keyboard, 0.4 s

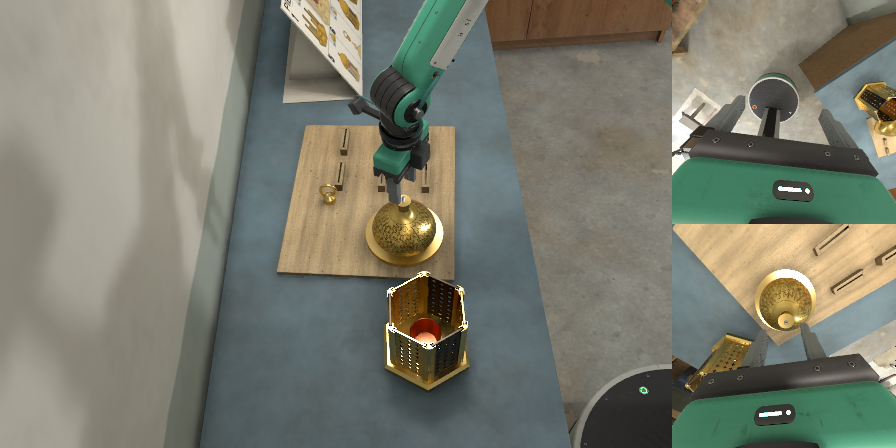R 31 858 713, 0 100 0, 52 0 85, 48. L 302 625 90, 0 100 0, -65 0 76, 110. Base. Camera 1026, -8 80 59, 99 10 0

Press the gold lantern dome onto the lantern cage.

R> f11 w1
